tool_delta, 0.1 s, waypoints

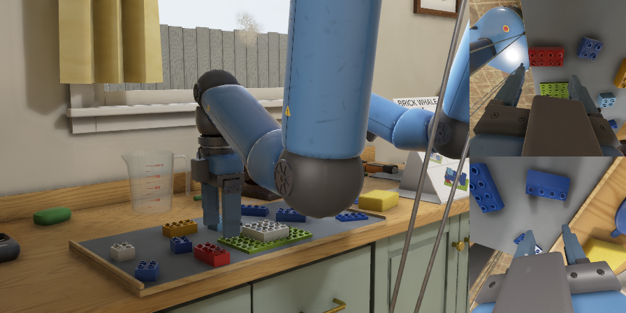R 219 240 1147, 0 100 0, 23 0 97, 47. L -28 231 845, 0 100 0, -42 0 91, 75. Base. Camera 303, 0 14 99, 100 2 0

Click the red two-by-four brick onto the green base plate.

R501499500500500498500 L514496505500501484500 B500500500
